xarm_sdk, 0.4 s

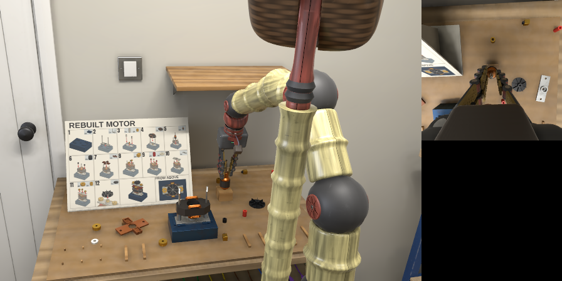R 666 -84 120, 27 -5 -96, -21 -98 0, 21. Base. Camera -439 520 766, 83 -40 -39, -42 -91 5
arm.set_servo_cartesian([665.6, -83.7, 120.2, -179.9, -15.8, -11.9])
arm.set_gripper_position(133)
base.move(0.0, 0.0, 0.0)

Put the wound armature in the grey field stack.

arm.set_servo_cartesian([663.9, -81.8, 151.6, -179.9, -15.8, -11.9])
arm.set_gripper_position(82)
base.move(-0.1, -0.1, 0.0)
